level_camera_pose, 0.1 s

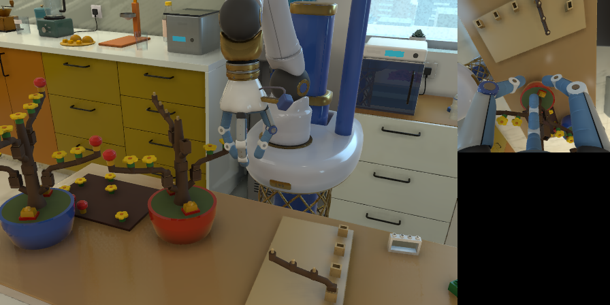R 38 343 730, 7 100 -5, -94 4 -34, 33, tips 0 -25 147, 21 12 147, -21 12 147. Base. Camera 585, 1 42 91, 100 -1 0
R510586433507600495406504466033t500500500i500500500m500500500 B500500500

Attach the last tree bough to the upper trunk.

R518592426506600494406503467033i500500499m500500499
